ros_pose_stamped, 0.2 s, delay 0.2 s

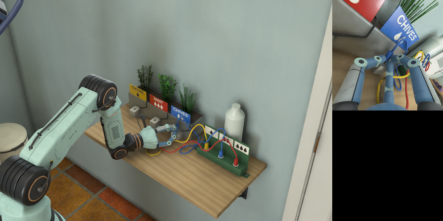R 621 231 47, 100 -5 -4, -4 -97 22, 9, tips 0 -13 145, 12 10 146, -3 8 142. Base. Camera -115 -1028 1290, 38 69 -62, 87 -49 0
pose: {position: {x: 0.6214, y: 0.2309, z: 0.0472}, orientation: {x: 0.718, y: 0.062, z: 0.686, w: 0.097}}
gripper: {position: 0.0085}
thumb: {thumb_x: 0.0000, thumb_y: -0.0132, thumb_z: 0.1453}
index: {index_x: 0.0117, index_y: 0.0098, index_z: 0.1458}
middle: {middle_x: -0.0027, middle_y: 0.0078, middle_z: 0.1416}
base: {forward: 0.0000, left: 0.0000, turn_left: 0.000}

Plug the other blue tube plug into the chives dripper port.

pose: {position: {x: 0.6262, y: 0.2320, z: 0.0526}, orientation: {x: 0.723, y: 0.065, z: 0.681, w: 0.096}}
gripper: {position: 0.0313}
thumb: {thumb_x: 0.0000, thumb_y: -0.0208, thumb_z: 0.1470}
index: {index_x: 0.0191, index_y: 0.0104, index_z: 0.1468}
middle: {middle_x: -0.0250, middle_y: 0.0149, middle_z: 0.1487}
base: {forward: -0.0001, left: -0.0001, turn_left: -0.001}
